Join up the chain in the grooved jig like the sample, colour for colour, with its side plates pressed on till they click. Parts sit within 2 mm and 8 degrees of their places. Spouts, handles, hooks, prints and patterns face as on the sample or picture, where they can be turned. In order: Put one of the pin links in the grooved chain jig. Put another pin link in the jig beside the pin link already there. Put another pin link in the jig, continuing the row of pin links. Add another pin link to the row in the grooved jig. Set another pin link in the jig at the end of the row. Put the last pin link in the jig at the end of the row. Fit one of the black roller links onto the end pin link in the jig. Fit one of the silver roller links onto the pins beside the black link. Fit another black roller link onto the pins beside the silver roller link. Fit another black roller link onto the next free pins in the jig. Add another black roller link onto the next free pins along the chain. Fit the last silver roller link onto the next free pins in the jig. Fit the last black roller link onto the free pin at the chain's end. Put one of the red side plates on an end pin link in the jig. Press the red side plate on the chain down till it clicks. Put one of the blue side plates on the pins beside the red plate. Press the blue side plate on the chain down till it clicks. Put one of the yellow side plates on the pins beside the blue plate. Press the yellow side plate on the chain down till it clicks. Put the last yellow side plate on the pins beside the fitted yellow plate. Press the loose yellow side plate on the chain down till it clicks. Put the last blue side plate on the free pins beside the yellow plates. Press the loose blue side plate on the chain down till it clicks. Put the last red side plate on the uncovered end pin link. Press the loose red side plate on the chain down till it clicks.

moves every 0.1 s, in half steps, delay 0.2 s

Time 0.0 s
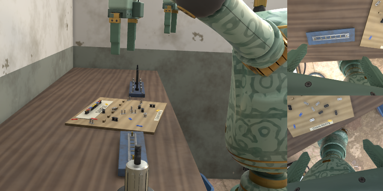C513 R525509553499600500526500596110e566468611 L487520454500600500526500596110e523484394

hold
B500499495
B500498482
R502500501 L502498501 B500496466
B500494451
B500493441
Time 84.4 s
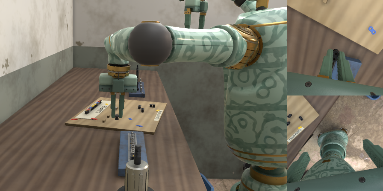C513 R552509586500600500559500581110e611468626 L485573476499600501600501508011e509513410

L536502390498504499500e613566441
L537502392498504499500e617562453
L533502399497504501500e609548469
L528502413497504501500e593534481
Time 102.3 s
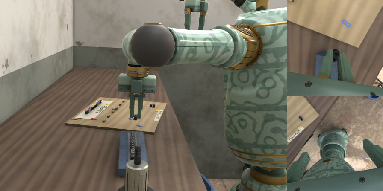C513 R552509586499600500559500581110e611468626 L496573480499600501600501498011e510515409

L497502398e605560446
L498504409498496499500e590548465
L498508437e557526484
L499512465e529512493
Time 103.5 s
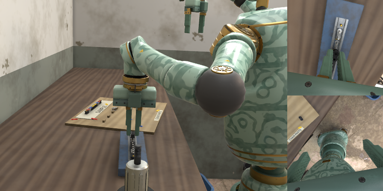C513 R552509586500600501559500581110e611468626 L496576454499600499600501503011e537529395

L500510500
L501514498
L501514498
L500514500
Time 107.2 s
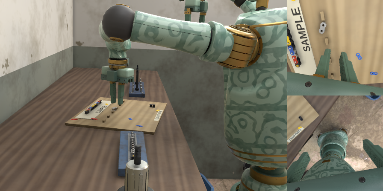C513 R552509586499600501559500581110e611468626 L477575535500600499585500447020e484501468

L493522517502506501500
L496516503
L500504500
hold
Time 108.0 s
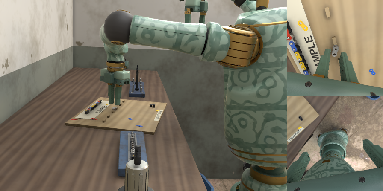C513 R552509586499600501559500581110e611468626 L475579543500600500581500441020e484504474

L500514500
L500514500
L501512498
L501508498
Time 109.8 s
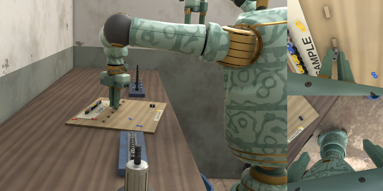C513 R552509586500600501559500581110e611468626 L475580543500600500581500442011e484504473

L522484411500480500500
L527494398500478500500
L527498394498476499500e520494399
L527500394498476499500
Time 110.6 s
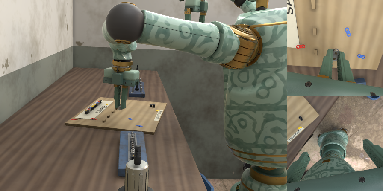C513 R552509586499600500559500581110e611468626 L485573502499600500596501472011e493503431

L527502394498478499500
L528500392498478499500
L527500394498478499500
L524502403498478499500
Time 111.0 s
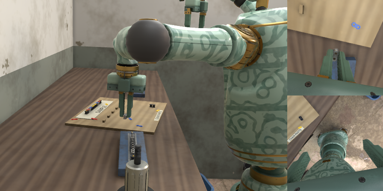C513 R552509586500600500559500581110e611468626 L491573479499600501599501489011e510514409

L519504417497482498500e584554455
L513508443497488498500
L506512469498492499500
L503508486
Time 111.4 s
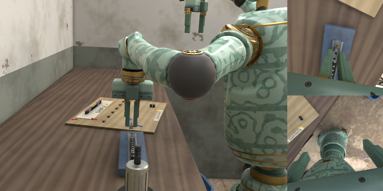C513 R553509586499600501559500581110e611468626 L495574462500600500600500502011e528526398

hold
hold
hold
L500502500499500502500
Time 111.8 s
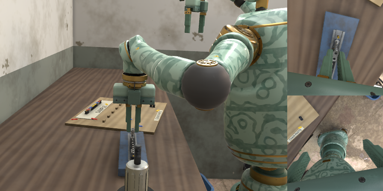C513 R553508586499600501559500581110e611468626 L495575460500600500600500504011e530527397

L500506500
L502508501
L502508501
L500510500
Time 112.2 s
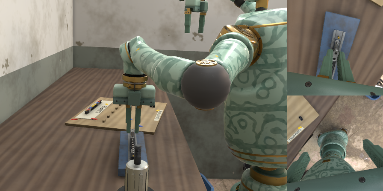C513 R552509586499600501559500581110e611468626 L495576460500600499600500504011e530527397

L500514500
L500516500
L501512498
L501506498
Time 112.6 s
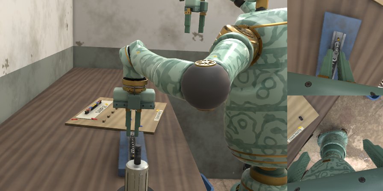C513 R552509586499600501559500581110e611468626 L495579460500600499600500504011e530527397

hold
hold
L500500500500500500509
hold
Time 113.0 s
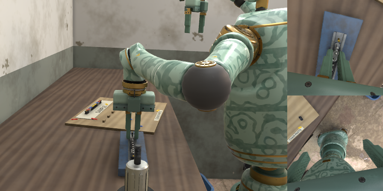C513 R552509586499600501559500581110e611468626 L495580460499600499600501504012e530527397

hold
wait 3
L502488501
L503476502
L504472514500494500500
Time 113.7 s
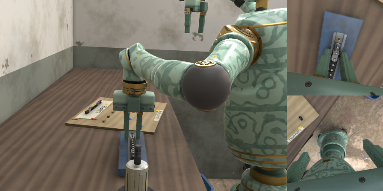C513 R552509586500600501559500581110e611468626 L495579460500600499600501504020e530527397

L503476531500488500500
L505486557500480500500
L510496581500472500500
L511500595500468500500
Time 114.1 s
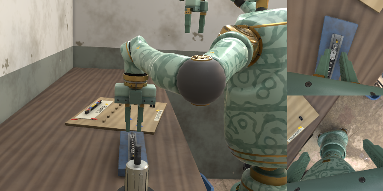C513 R553508586499600501559500581110e611468626 L496574465499600499599501510020e522522400

L514498602500466500500
L515498604503464499500e406440599
L514498606503464499500
L515498604502464501500
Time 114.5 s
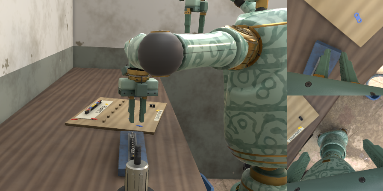C513 R552509586500600501559500581110e611468626 L498574486499600498594501534020e501509418

L517500605503464499500
L515500604503464499500
L518498604502464501500
L520498605503464502500
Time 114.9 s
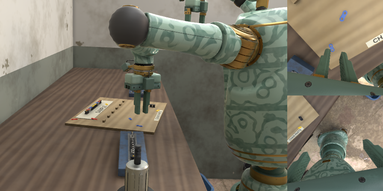C513 R552509586500600501559500581110e611468626 L501574509500600499582501558020e488500444

L519498606504464500500
L518498604503464499500
L518498604503464499500
L520498605502466501500
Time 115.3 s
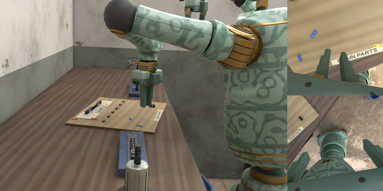C513 R552509586500600501559500581110e611468626 L506574534500600499561501580020e485495470

L521500603502466501500
L519504590503468499500
L515510572503474499500
L508516543503482502500
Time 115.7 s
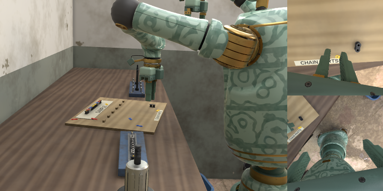C513 R553509586500600501559500581110e611468626 L510575556500600499539501592020e489494492

L501520519503490502500
L500514504502496501500
hold
hold
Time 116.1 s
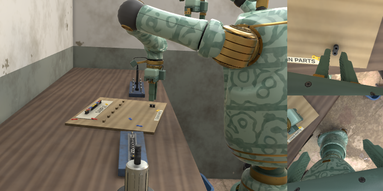C513 R552509586500600501559500581110e611468626 L511579562499600500530500595020e491496498

hold
L500508500
L500520500
L500522500
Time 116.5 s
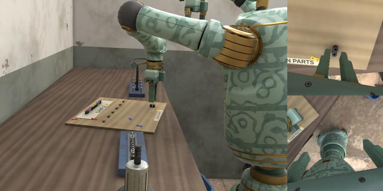C513 R552509586499600501559500581110e611468626 L511580562499600500530500595020e491496498

L500516500
L500508500
L501504498
L501502498
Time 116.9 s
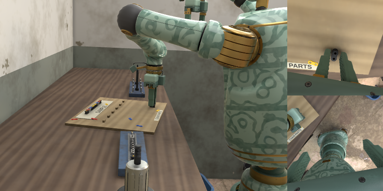C513 R552509586499600501559500581110e611468626 L511583562499600500530500595020e491499499

hold
L500500500500500500488
hold
L501498498
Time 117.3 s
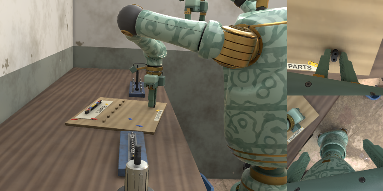C513 R552509586499600501559500581110e611468626 L511584562499600500530500595012e491499499

hold
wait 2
L500486500500502500500
L500472496500504500500
L499456481500512500500
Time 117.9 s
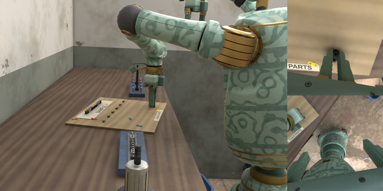C513 R552509586500600501559500581110e611468626 L511583562499600500531500595011e491498499

L494448462500522500500
L488462434500530500500
L486482410500534500500
L484494397498536499500
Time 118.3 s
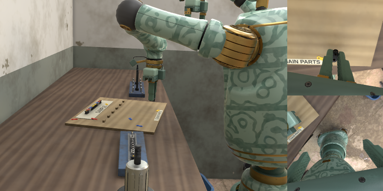C513 R553509586499600501559500581110e611468626 L510574556499600501542500591011e488493489

L483500395498536499500
L481500394498536499500
L481500394497536501500
L481500394497536501500
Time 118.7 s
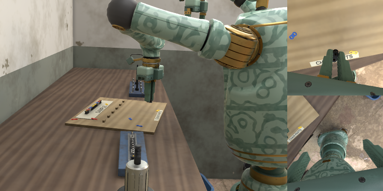C513 R552509586499600500559500581110e611468626 L506573534500600501565499576011e485495465

L483500395498536499500
L484502393498536499500
L482502392497536501500
L481500394497536501500
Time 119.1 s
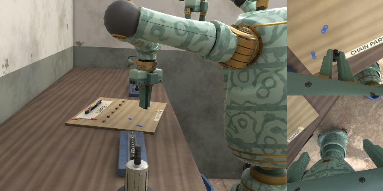C513 R552509586499600500559500581110e611468626 L502573508500600501585499553011e490501439

L481500394499536502500
L481500394497536501500
L482500396497536501500
L484502404498532499500
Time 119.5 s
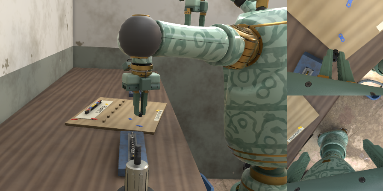C513 R552509586499600500559500581110e611468626 L498573488500600501595500532011e505511413

L487504417498528499500
L490508444497520501500
L494512469497510501500e525518489
L498508487497504501500e510510494
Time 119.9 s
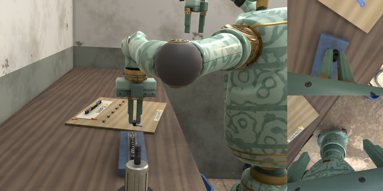C513 R553508586499600501559500581110e611468626 L495574468500600501600500508011e521520401

Le504506497
hold
hold
L500504500
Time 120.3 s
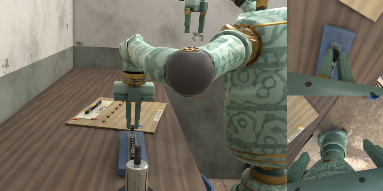C513 R553508586499600501559500581110e611468626 L495575467500600500600500506011e523522400

L499506502
L500508500
L502508501
L502510501
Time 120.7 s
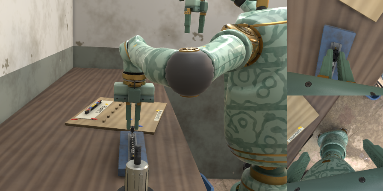C513 R552509586500600501559500581110e611468626 L495576467500600499600500507011e522521401

L500514500
L501516498
L501512498
L500506500
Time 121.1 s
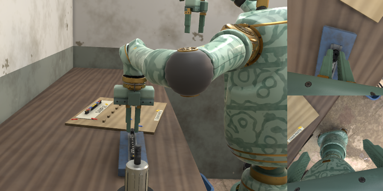C513 R552509586499600501559500581110e611468626 L495579467500600499600500507011e522521401

L500502500
hold
hold
L500500500501500498509
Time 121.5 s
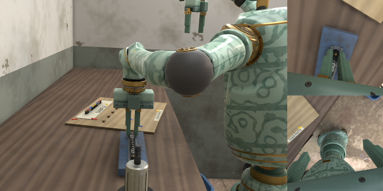C513 R552509586499600501559500581110e611468626 L495580467500600499600500507011e522521401

hold
hold
L503498499
hold
